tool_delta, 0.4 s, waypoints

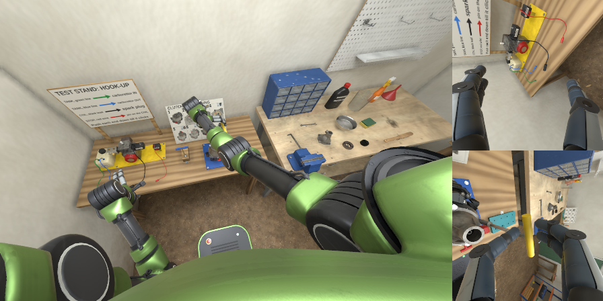R -25 689 601, 78 57 24, 55 -82 18, 25, tips 0 -22 146, 12 21 147, -12 21 147. L -457 686 234, -46 65 61, 39 76 -51, 126, tips 0 75 145, 12 -74 147, -12 -74 147. Base. Head -12 58. Camera 1834, 0 85 53, 100 0 0

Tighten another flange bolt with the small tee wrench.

R498514473501504498501t500500500i500501500m500500500 L500500500 B500500500
